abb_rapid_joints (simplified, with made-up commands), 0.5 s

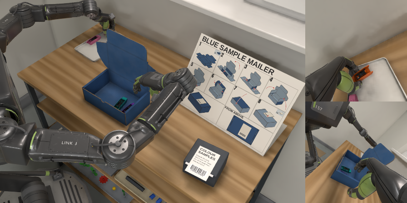R joints 85 32 -71 62 129 -93 -77, 541 -122 155, -11 23 -97, -36 90 26, 60, tips 15 9 124, 24 84 125, 6 84 125, -10 40 66, -22 39 60. L joints 69 60 -69 75 47 -67 60, 617 493 19, 0 0 -100, -77 -64 0, 21, tips 15 -28 124, 23 -64 125, 6 -64 125, -10 -43 56, -22 -42 51. Torso joints 331. Base. Camera 216 -864 999, 29 61 -73, 90 -43 0
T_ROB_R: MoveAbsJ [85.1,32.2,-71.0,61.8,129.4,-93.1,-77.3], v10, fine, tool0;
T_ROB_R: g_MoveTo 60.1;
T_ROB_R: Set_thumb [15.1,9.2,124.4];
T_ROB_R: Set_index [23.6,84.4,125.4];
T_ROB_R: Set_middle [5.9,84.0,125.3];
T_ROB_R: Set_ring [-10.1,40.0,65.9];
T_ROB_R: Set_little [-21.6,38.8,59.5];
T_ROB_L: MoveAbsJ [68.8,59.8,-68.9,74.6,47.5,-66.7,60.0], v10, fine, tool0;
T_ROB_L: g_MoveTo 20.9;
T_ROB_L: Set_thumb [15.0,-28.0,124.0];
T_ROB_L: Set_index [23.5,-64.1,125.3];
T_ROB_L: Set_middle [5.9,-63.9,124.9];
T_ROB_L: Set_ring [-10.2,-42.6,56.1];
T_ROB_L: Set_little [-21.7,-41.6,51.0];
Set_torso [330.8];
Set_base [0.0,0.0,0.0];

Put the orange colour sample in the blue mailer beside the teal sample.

T_ROB_R: MoveAbsJ [85.0,32.3,-71.0,61.9,129.3,-93.0,-77.4], v10, fine, tool0;
T_ROB_R: g_MoveTo 59.7;
T_ROB_R: Set_thumb [15.2,9.3,124.4];
T_ROB_R: Set_index [23.4,84.4,125.6];
T_ROB_R: Set_middle [5.9,84.2,125.3];
T_ROB_R: Set_ring [-10.1,40.1,65.1];
T_ROB_R: Set_little [-21.4,38.7,59.5];
T_ROB_L: MoveAbsJ [73.5,67.1,-68.1,87.7,53.6,-71.1,54.1], v150, fine, tool0;
T_ROB_L: g_MoveTo 5.9;
T_ROB_L: Set_thumb [16.9,-45.1,118.8];
T_ROB_L: Set_index [22.1,-54.2,122.5];
T_ROB_L: Set_middle [6.1,-56.2,121.7];
T_ROB_L: Set_ring [-10.6,-42.9,55.6];
T_ROB_L: Set_little [-21.0,-40.7,51.8];
Set_torso [331.8];
Set_base [0.1,0.1,0.0];
